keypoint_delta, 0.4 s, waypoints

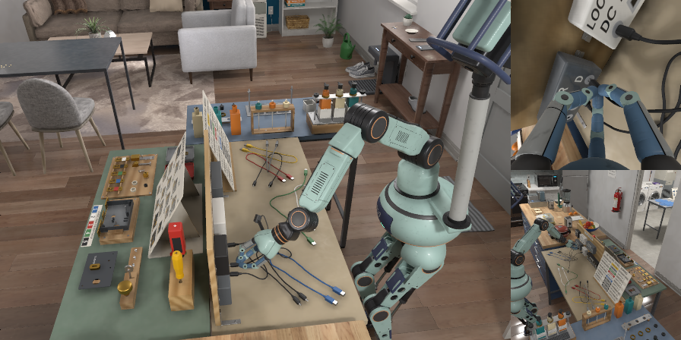R -65 1019 965, -77 64 -4, 63 77 5, 1, tips 0 -5 146, 8 7 148, -7 8 148. Base. Camera 1965, -1 57 82, 100 2 0

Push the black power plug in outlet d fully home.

R486498499502502501496495501t500502499i493494496m505493497
